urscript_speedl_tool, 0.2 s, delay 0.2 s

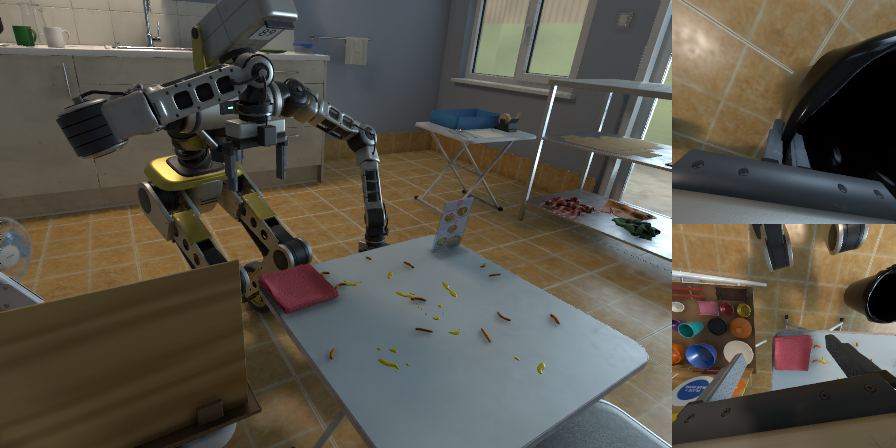R -150 269 800, 0 100 0, 69 0 73, 110. L 168 739 1208, 8 99 -8, 71 -12 -69, 6. Base. Camera 1012, 2 41 91, 100 -4 0

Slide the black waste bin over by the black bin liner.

speedl(in_tool([0.000, 0.000, 0.000, 0.00, 0.00, 0.00]), a=5) # right
rq_move(0) # right
speedl(in_tool([0.002, 0.001, 0.000, 0.00, 0.00, 0.00]), a=5) # left
rq_move(254) # left
set_base([0.000, 0.000, 0.00])
